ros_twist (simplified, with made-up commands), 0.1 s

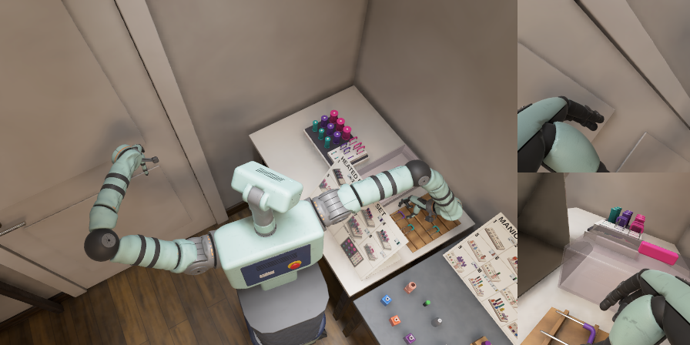R 57 -596 49, 1 47 -88, 99 10 6, 29, tips 12 11 104, 12 68 105, 6 37 62. L 440 330 414, 0 0 -100, -100 0 0, 81, tips 13 10 103, 18 -89 104, 3 -90 105. Base. Camera -431 72 1617, 49 -9 -87, -32 -95 -8

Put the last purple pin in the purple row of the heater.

right_twist: {linear: {x: 0.005, y: -0.036, z: -0.001}, angular: {x: 0.75, y: 0.22, z: 0.23}}
right_gripper: {position: 0.029}
right_thumb: {thumb_x: 0.000, thumb_y: 0.000, thumb_z: 0.000}
right_index: {index_x: 0.000, index_y: 0.000, index_z: 0.000}
right_middle: {middle_x: 0.000, middle_y: 0.000, middle_z: 0.000}
left_twist: {linear: {x: 0.000, y: 0.000, z: 0.000}, angular: {x: 0.00, y: 0.00, z: 0.00}}
left_gripper: {position: 0.081}
left_thumb: {thumb_x: 0.000, thumb_y: 0.000, thumb_z: 0.000}
left_index: {index_x: 0.000, index_y: 0.000, index_z: 0.000}
left_middle: {middle_x: 0.000, middle_y: 0.000, middle_z: 0.000}
cmd_vel: {linear: {x: 0.000, y: 0.000}, angular: {z: 0.00}}
